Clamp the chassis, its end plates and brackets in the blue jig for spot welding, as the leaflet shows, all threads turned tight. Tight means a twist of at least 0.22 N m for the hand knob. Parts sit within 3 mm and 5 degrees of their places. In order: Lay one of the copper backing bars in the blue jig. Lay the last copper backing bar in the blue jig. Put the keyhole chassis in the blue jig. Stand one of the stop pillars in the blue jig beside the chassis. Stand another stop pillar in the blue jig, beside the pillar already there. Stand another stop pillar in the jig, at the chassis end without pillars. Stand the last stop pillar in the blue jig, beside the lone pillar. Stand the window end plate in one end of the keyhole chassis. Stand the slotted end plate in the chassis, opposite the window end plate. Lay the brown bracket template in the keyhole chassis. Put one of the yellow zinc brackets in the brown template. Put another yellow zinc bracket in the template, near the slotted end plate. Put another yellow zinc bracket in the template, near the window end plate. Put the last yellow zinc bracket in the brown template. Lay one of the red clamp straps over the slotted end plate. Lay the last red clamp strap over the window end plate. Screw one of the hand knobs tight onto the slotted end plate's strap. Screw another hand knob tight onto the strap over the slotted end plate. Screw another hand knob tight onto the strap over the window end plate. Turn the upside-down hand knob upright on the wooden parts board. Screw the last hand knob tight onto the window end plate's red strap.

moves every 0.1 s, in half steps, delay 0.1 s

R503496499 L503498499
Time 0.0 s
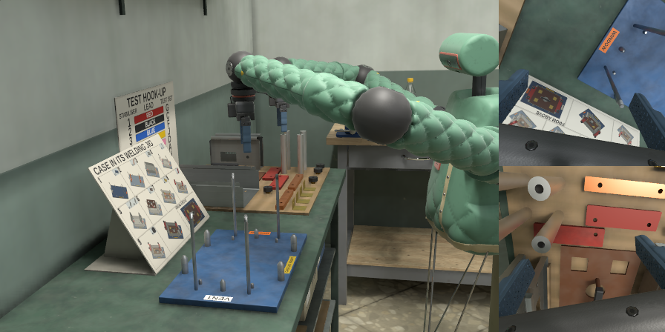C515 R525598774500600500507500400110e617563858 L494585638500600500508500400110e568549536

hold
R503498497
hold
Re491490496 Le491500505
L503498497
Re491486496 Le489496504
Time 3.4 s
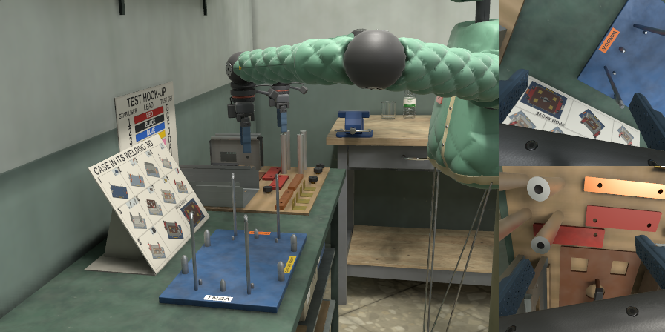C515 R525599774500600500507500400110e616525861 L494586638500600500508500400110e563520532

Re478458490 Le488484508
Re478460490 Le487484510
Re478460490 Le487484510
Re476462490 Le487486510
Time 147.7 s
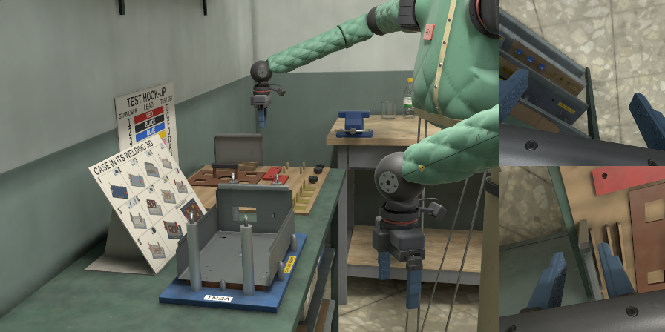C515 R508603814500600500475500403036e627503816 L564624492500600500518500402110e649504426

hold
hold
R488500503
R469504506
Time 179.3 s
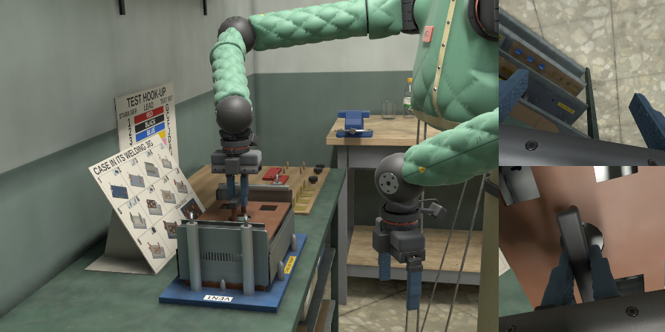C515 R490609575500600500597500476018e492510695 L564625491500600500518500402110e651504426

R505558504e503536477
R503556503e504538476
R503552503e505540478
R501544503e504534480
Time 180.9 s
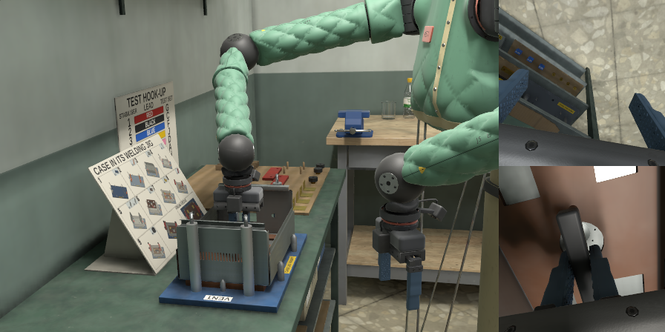C515 R490629575500600500597500476018e493523691 L564625491500600500518500402110e651505426

R504498502500500500510
hold
hold
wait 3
R501476503
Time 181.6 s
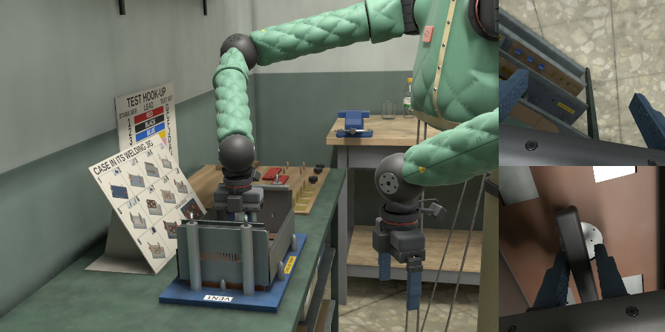C515 R490630575500600500597500476028e493523691 L564625491500600500518500402110e651505426

R502454505
R505426513499506502500e494462513
R511412529497512501505e495454531
R521402553496522500500e500452561
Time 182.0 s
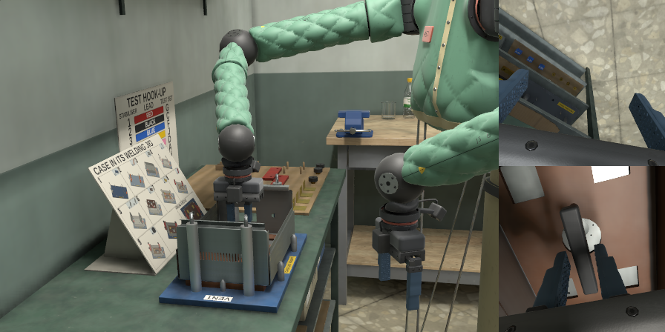C515 R490622576500600500597500475028e493518693 L564625491500600500518500402110e651505426

R532412577494532499509e507464584
R534416591493538501500e513464600
R535422596494540504504e519468598
R536430598494542504500e525472598
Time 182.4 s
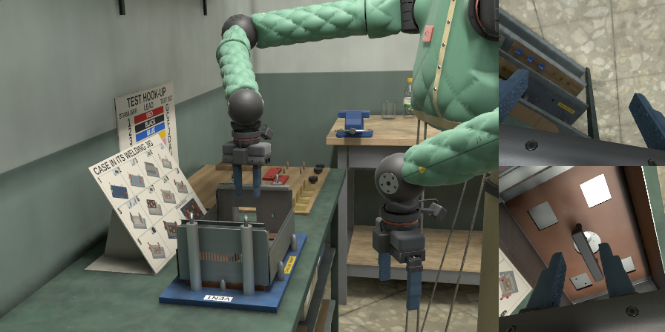C515 R496603589498600496589500455037e495508712 L564625491500600500518500402110e651504426

R540444604494544504505e533480606
R543462612494548504500e541490616
R545484618493550506503e549504617
R543508617495550507500e552518606
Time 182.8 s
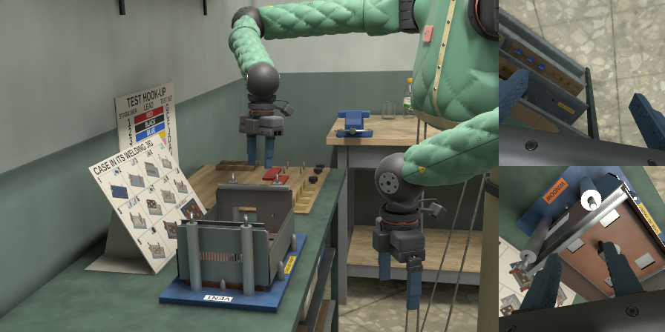C515 R504591610493599493571500429046e503502736 L564625491500600500518500402110e651504426

R543526617495550507500e559528606
R540544609495546507500e560536594
R540558609497544507504e563540591
R538562604499542508500e562542577
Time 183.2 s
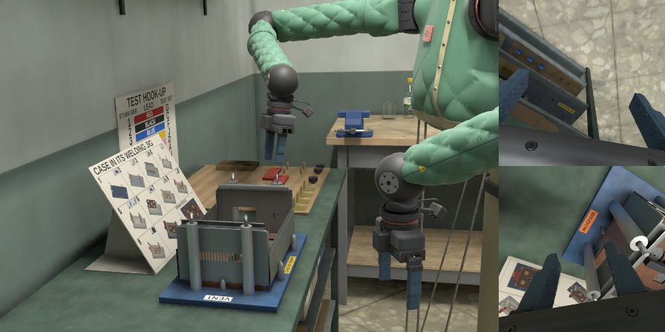C515 R513596634485599493541500409049e516507759 L564625491500600500518500402110e651504426

R538562604499542508500e568540575
R537566605499544508500e571538572
R540566604499544508500
R539566606500544509500
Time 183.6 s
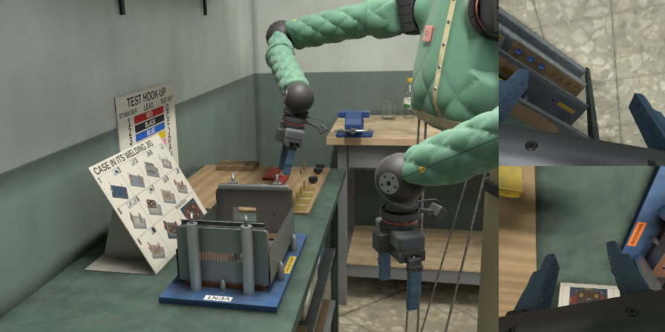C515 R521609655478597497512500401053e532515776 L564625491500600500518500402110e651504426

R538566604501542507503
R530564587501534507500e555522539
R523564567501526507500e535518524
R514556539501516503500e513518506
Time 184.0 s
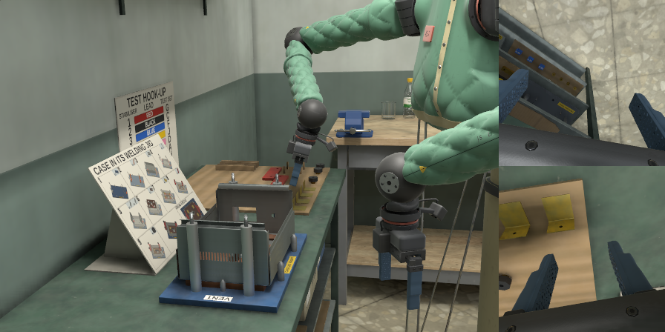C515 R529623675473596505482500402056e547522788 L564624491500600500518500402110e651504426

R507542514e496516494
R501524503500500500500
hold
hold
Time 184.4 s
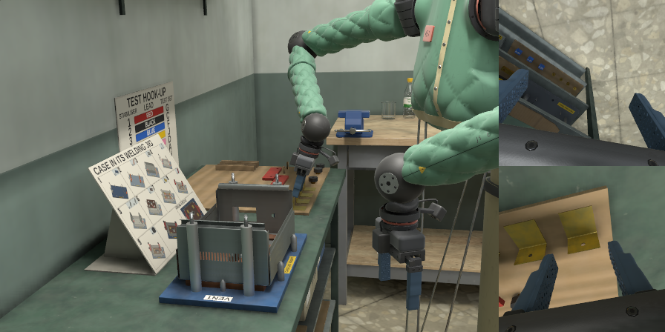C515 R531633680472596507476500403056e549525789 L564625491500600500518500402110e650505426

R504496502
hold
hold
R495510502
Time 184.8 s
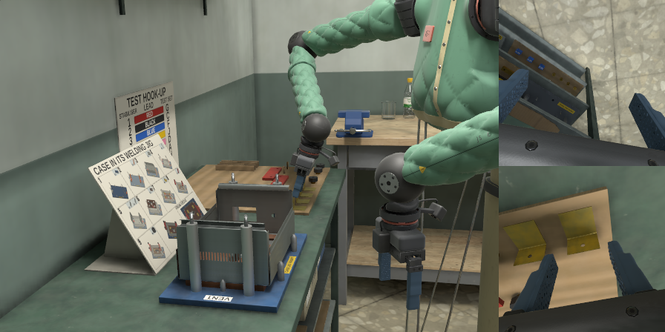C515 R531633680472596507476500403056e549525789 L564625491500600500518500402110e650504426

R488522503
R489526504
R497526503
R501522503
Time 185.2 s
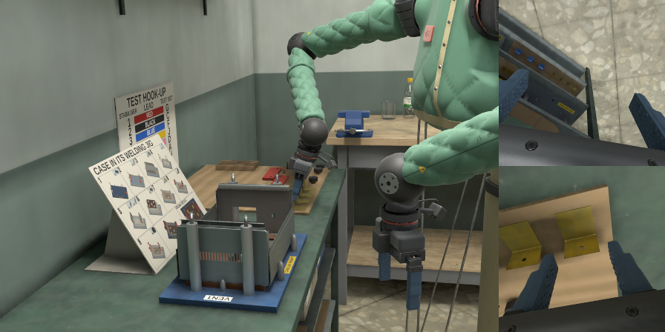C515 R529637680472596507476500403056e549526788 L564625491500600500518500402110e650504426

R503518503
R504510502
hold
hold
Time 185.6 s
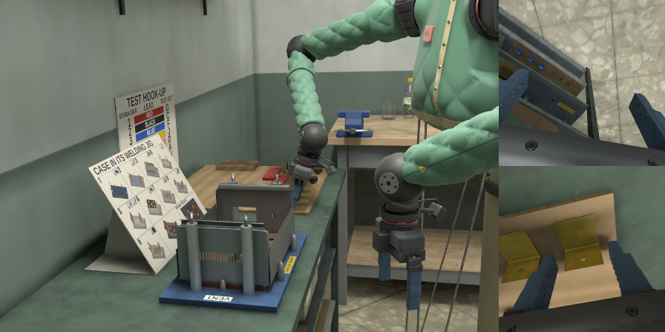C515 R529641680472596507476500403056e548528787 L564625491500600500518500402110e650504426

R502498501500500500460
R501498503500500500460
R501498503500500500460
R501498503500500500461
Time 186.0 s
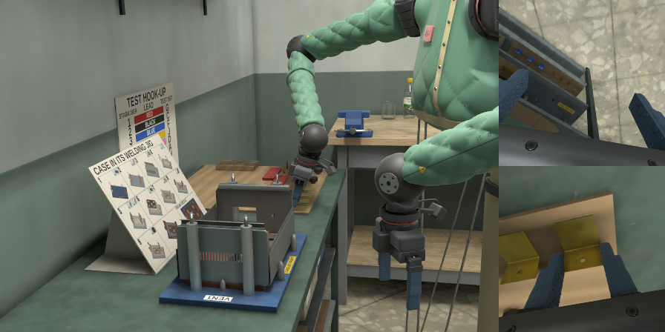C515 R529641680472596507476500403039e548528787 L564625491500600500518500402110e650504426

hold
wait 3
R502478501
R500454496499498502500e496480500
R492428479499492502500e486470496
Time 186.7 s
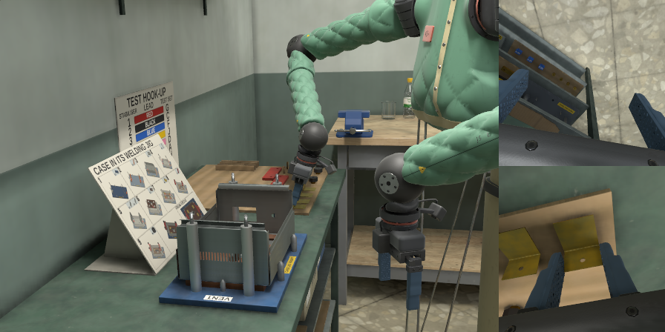C515 R529638680472596507476500403039e548528787 L564625491500600500518500402110e650504426

R481416459502484501500e469470482
R469416430502476501500e447478462
R460422406502468501500e426482440
R455428398502464501500e416476427
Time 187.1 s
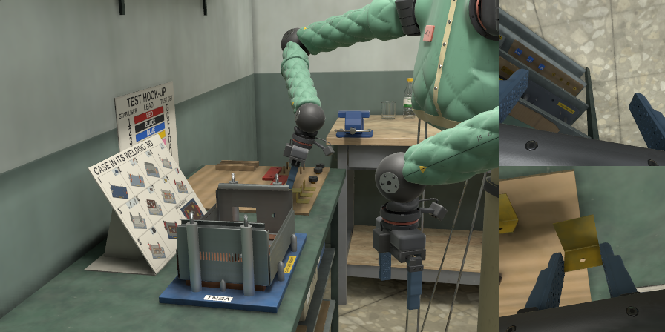C515 R524622669470595504489501401039e543522785 L564625491500600500518500402110e650504426

R455428398501464503500
R455426398501464503500
R459428399501464503500e428466421
R459428399501464503500e430458420
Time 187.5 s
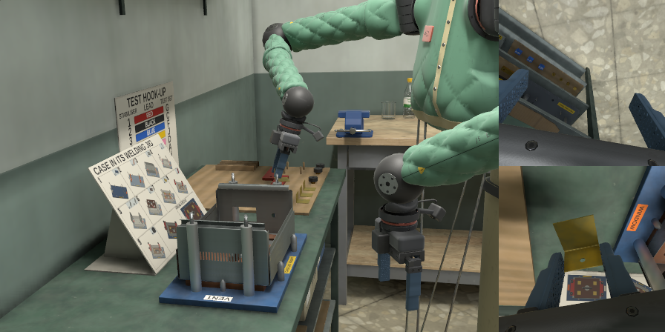C515 R513607647469595497516502401039e526517770 L564625491500600500518500402110e650504426

R459428399499464502500e437458418
R457428398499462502500e444458419
R456434396500462504500e445458415
R453452388500460504500e446466409
